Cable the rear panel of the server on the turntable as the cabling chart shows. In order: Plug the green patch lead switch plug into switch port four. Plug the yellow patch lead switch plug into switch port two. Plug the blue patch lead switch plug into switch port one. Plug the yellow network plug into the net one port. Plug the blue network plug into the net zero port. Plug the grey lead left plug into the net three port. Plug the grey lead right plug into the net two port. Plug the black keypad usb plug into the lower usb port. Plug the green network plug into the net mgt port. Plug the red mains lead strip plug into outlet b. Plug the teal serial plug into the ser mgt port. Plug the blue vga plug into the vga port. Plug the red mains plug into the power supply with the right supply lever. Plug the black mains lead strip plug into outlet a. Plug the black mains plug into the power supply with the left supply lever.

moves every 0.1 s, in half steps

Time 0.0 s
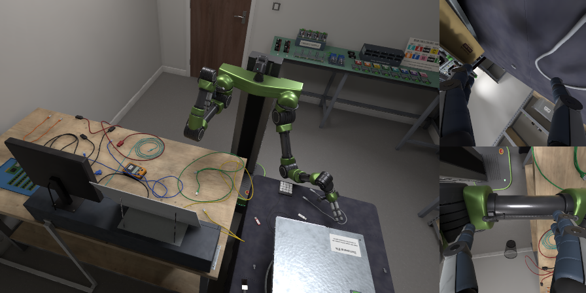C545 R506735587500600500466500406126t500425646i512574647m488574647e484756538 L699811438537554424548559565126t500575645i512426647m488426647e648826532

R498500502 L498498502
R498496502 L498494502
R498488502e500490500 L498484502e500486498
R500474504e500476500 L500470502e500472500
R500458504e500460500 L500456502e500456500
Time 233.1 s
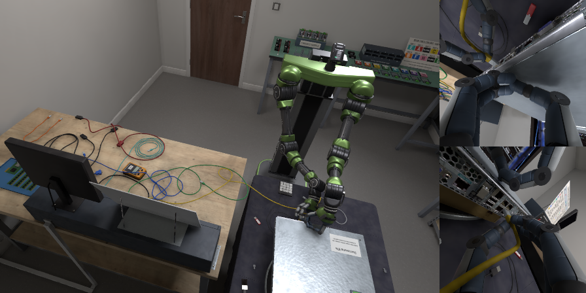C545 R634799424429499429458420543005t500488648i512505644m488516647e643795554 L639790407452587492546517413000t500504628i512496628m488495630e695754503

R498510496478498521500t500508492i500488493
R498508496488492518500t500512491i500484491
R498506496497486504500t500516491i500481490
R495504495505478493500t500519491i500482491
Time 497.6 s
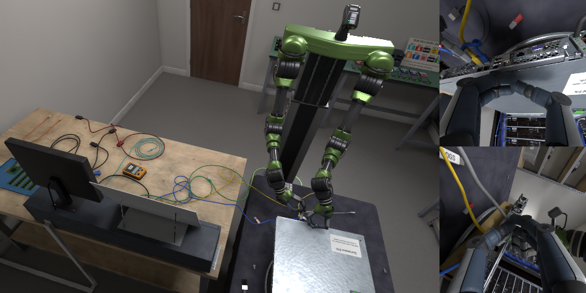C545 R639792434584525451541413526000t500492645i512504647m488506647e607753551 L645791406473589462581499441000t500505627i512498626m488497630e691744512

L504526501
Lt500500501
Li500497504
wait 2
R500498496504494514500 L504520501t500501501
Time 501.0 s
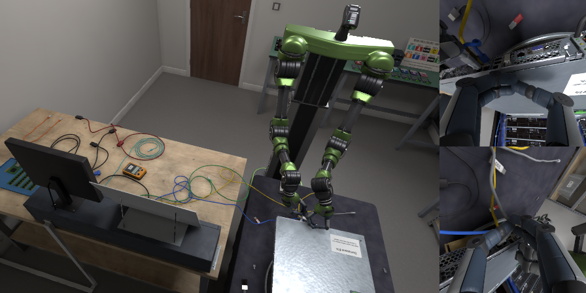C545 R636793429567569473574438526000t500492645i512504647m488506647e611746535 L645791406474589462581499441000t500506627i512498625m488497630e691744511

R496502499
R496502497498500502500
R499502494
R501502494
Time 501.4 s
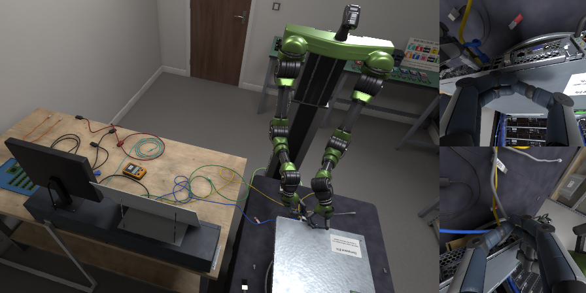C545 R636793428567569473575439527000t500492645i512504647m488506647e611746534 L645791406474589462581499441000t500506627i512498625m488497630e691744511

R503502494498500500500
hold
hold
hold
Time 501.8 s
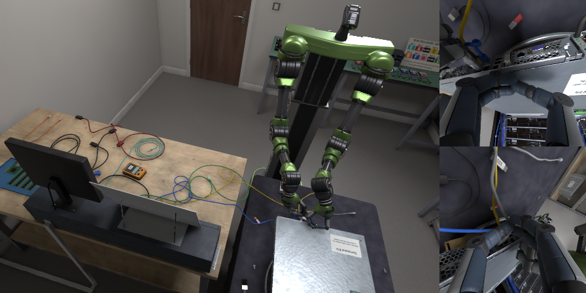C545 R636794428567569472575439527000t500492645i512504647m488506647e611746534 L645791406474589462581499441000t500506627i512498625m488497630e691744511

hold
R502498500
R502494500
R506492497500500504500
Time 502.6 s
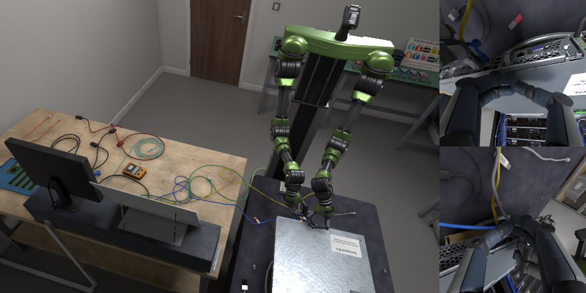C545 R637793427560574469580448530000t500492645i512504647m488506647e613747535 L645791406474589462581499441000t500506627i512498625m488497630e691744512

R502516504472498532500
R500514502469498530500
R500516500471496526500
R498514498475496509500
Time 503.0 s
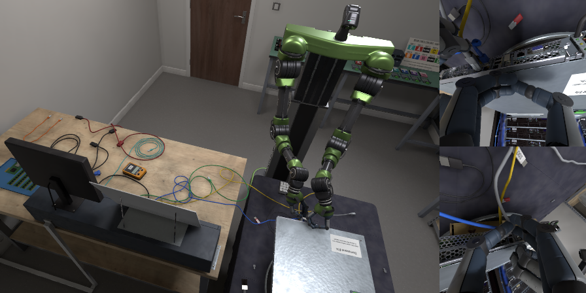C545 R637796428549576458586466538000t500493645i512504646m488506647e615750543 L645791406474589462581499441000t500506627i512498625m488497630e691744511

R498512498483494492500
R494508497493488477500
R490504497502480468500
R488504498506474465500
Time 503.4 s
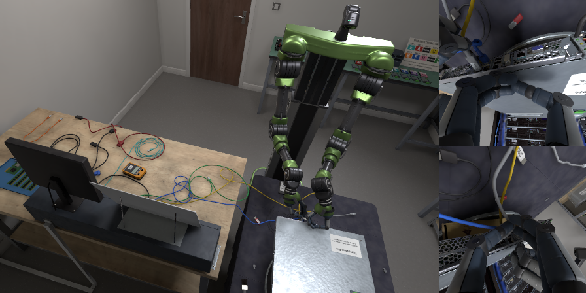C545 R636797428560569459579458545000t500493645i512504646m488506647e613751545 L645791406473589462581499441000t500506627i512498625m488497630e691744511

R488504498506472471500
R487500496505474489500
R488498498505478509500
R490496497507484525500
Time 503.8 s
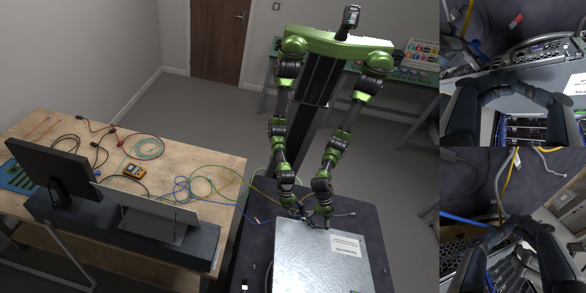C545 R635796428568567470570453554000t500493645i512504646m488506647e610750541 L645791406473589462581499441000t500506627i512497625m488497630e691744511

R492494497508488529500
R494498497504490514500 L506516503t500500501
R494502497499492494500
R494506497497492476500
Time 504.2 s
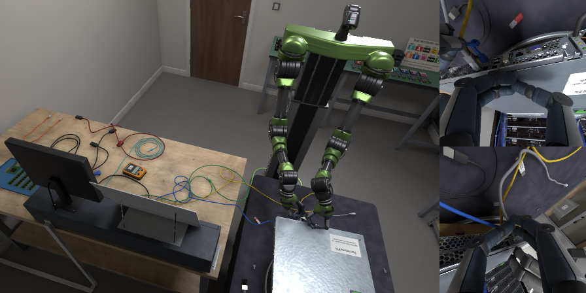C545 R634796428566571474569457557000t500493645i512504646m488506647e610748538 L645791406473589462581499441000t500506628i512496626m488497630e691744511

R494506497494492470500 Li500499504
R494502497498494486500
R494498497501498506500
R493496495504502518500
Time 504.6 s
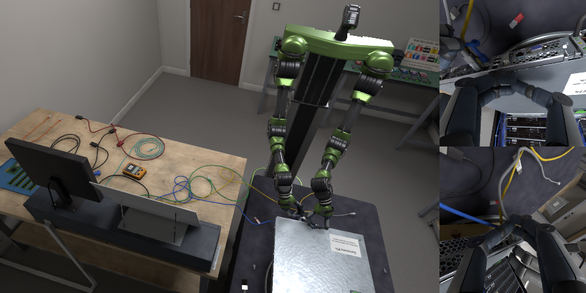C545 R633796428571566476565453560000t500493645i512504646m488506647e609748538 L645791406473588462581499441000t500506628i512497626m488497630e691744511

R495496495504506518500
R495498495501510508500 Li500499504
R497500494500512500500 Lt500499500
R497502494500510496500
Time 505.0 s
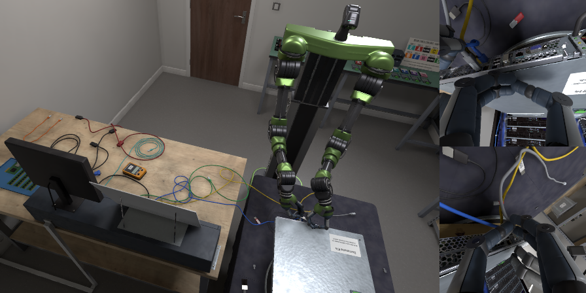C545 R633796427567570474569456557000t500493645i512504646m488506647e610748538 L645790406473588462581499441000t500506628i512496626m488497630e691743511

Li500500504
hold
hold
R495500495500502500500 Li500500503
hold
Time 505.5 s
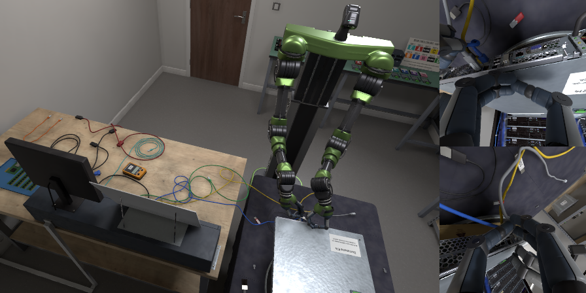C545 R633796427567569472570454555000t500493645i512504647m488506647e610748539 L645790406473588462581499441000t500506628i512496627m488497630e691743511

hold
R498500498 Li500501503
R498500502500502500500 Lt500499500
R503498506506508497500
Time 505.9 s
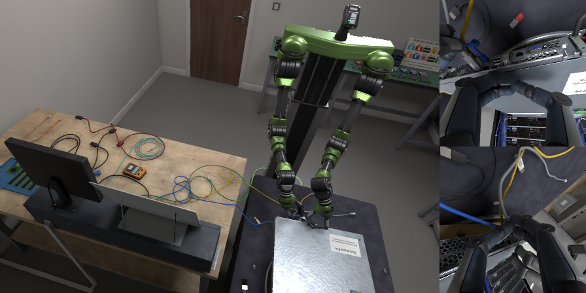C545 R633796428567569472570455555000t500493645i512504647m488506647e610749539 L645790406473588462581499441000t500506628i512497627m488497630e691743511

R505494507511514491500
R509492507518522486500
R513488506524526481500
R517486504528530478500
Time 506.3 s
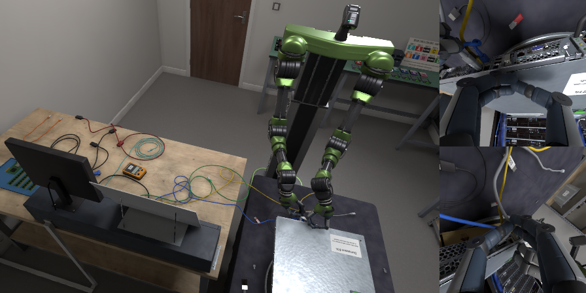C545 R634795428568567470572446545000t500493645i512504647m488506647e610749539 L645791406474589462581499441000t500506628i512498626m488497630e691744512

R517486504526528479500
R512490502520522485500
hold
hold
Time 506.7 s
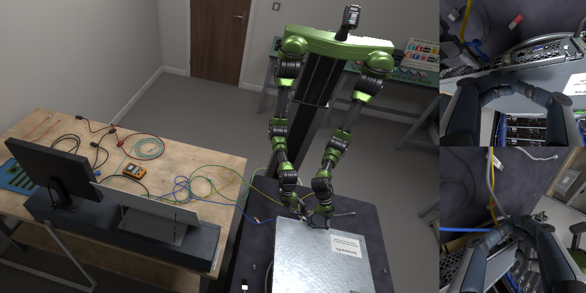C545 R636793429570564469571435528000t500493645i512504647m488506647e610748537 L646791406474589462581499441000t500506628i512498626m488497630e691744512

hold
hold
hold
hold
R500502498498498498500
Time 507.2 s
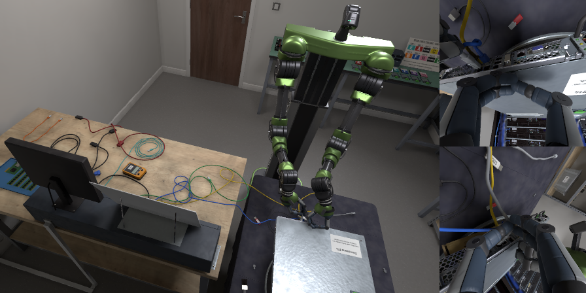C545 R636793429570564469571435527000t500493645i512504647m488506647e610748537 L646791406474589462581499441000t500506628i512498626m488497630e691744512

R498502498496496497500
R498502496496496497500
R500502496
R500500496
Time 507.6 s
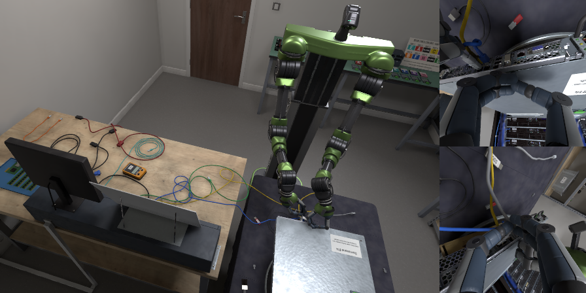C545 R636794428572562469569435530000t500493645i512504647m488506647e610748537 L646791406474589462581499441000t500506628i512498626m488497630e691744512

R501500496
R502498498 Lt500499500
R504496498
R506494497
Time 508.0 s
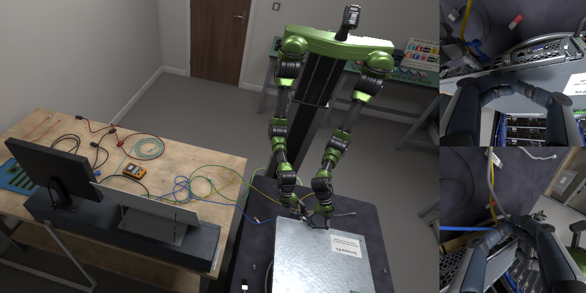C545 R636793428572562469569434530000t500493645i512504647m488506647e610748537 L646791406474589462581499441000t500506628i512498626m488497630e691744512

R506494497
Li500498504
hold
R502498500
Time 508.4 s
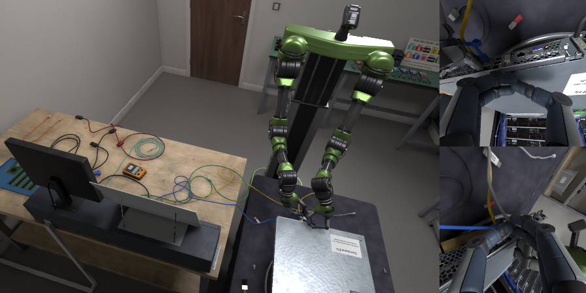C545 R637793428572562469569434530000t500493645i512504647m488506647e610747536 L646791406474589462581499441000t500506628i512498626m488497630e691744512

hold
hold
hold
R502504500490500513500
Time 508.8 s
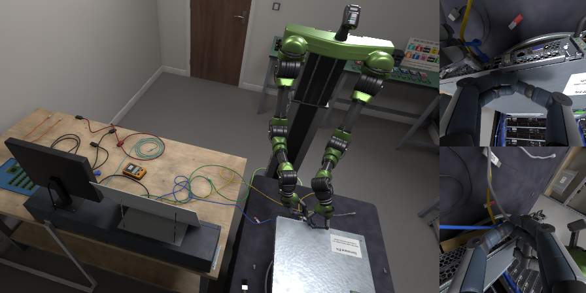C545 R637793428572562469569435530000t500493645i512504647m488506647e610747536 L646791406474589462581499441000t500506628i512498626m488497630e691744512

R504508500481500527500
R504514501474500535500
R504514501470500536500
R502514502470498532500
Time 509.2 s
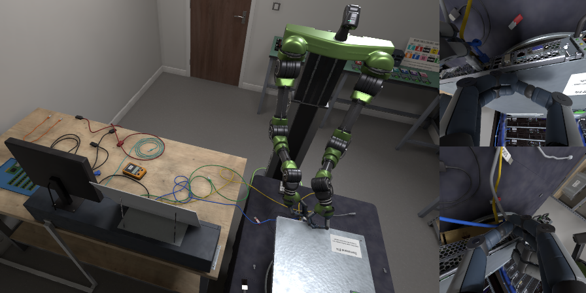C545 R637794427562569462578450537000t500493645i512504646m488506647e612750541 L646791406474589462581499441000t500506628i512498626m488497630e691744512

R500514500471496526500
R498514500477496511500
R498510498483494492500
R494508499493488477500
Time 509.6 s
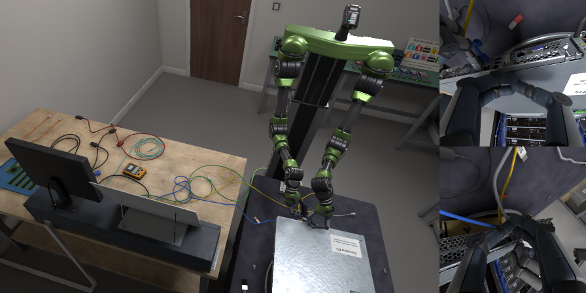C545 R637796427557568454581462544000t500493645i512504646m488506647e613752547 L646791406473589462581499441000t500506628i512498626m488497630e691744512

R492506499502480468500
R490506499506474465500
R488506499506472471500
R488502499505474489500
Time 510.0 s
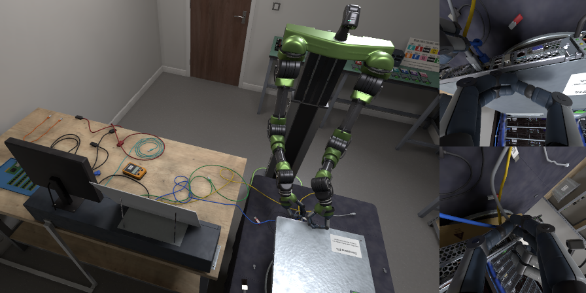C545 R636797427571559461570450552000t500493645i512504646m488506646e610751544 L646791406474589462581499441000t500506628i512498626m488497630e691744511

R488498498505478509500 Lt500500499
R490496499507484525500 Lt500500499
R492494499508488529500 Lt500499500
R494498499504490516500 Lt500499500
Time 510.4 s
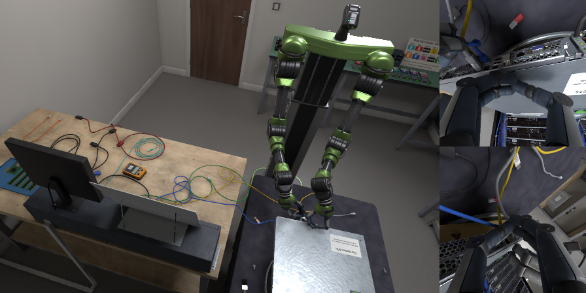C545 R635796428571564471566453558000t500493645i512503646m488506646e609749540 L645791406473589462581499441000t500506628i512498626m488497630e691744511

R494504499499490494500
R496508499497492476500
R494508499494492470500
R494504497498494486500
